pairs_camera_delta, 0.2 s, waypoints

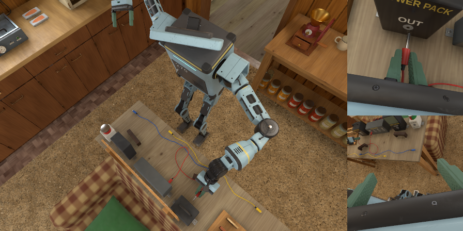R -281 -507 1243, -1 97 24, -87 -13 48, 110. L 132 408 1173, -38 76 52, -72 -60 35, 14. Base. Camera 1308, -5 -46 -89

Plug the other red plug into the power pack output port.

R: position x=+0 y=+0 z=+0 | L: position x=-3 y=+7 z=+4 grip=-13 | base forward=+0 left=+0 turn_left=+0.0
